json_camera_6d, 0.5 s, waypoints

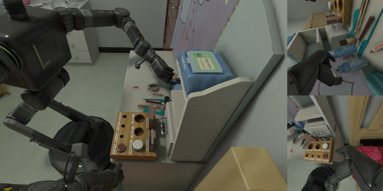R -127 203 469, -27 -8 96, 86 42 28, 96, tips 15 -12 123, 21 106 124, 4 106 125, -13 107 122, -28 104 102. L 152 -91 799, 86 38 34, 3 -70 71, 39, tips 15 -10 125, 15 -83 125, 7 -44 74, -10 -40 67, -21 -39 60. Base. Camera 639, 0 -71 -71
{"right": {"position": [-0.127, 0.203, 0.469], "rotation": [0.427, -0.904, 0.039, 0.864, 0.420, 0.276], "gripper": 0.096, "thumb": [0.015, -0.012, 0.123], "index": [0.021, 0.106, 0.124], "middle": [0.004, 0.106, 0.125], "ring": [-0.013, 0.107, 0.122], "little": [-0.028, 0.104, 0.102]}, "left": {"position": [0.152, -0.091, 0.799], "rotation": [-0.505, 0.602, 0.619, 0.028, -0.705, 0.709], "gripper": 0.039, "thumb": [0.015, -0.010, 0.125], "index": [0.015, -0.083, 0.125], "middle": [0.007, -0.044, 0.074], "ring": [-0.010, -0.040, 0.067], "little": [-0.021, -0.039, 0.060]}, "base": [0.000, 0.000, 0.000]}

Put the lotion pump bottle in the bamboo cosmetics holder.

{"right": {"position": [-0.127, 0.203, 0.469], "rotation": [0.427, -0.904, 0.039, 0.864, 0.420, 0.277], "gripper": 0.096, "thumb": [0.015, -0.012, 0.123], "index": [0.021, 0.106, 0.124], "middle": [0.004, 0.106, 0.125], "ring": [-0.013, 0.107, 0.122], "little": [-0.028, 0.104, 0.102]}, "left": {"position": [0.170, -0.069, 0.820], "rotation": [-0.498, 0.604, 0.622, 0.029, -0.706, 0.708], "gripper": 0.039, "thumb": [0.015, -0.010, 0.125], "index": [0.015, -0.084, 0.125], "middle": [0.006, -0.044, 0.074], "ring": [-0.010, -0.040, 0.066], "little": [-0.021, -0.039, 0.060]}, "base": [0.000, 0.000, 0.000]}
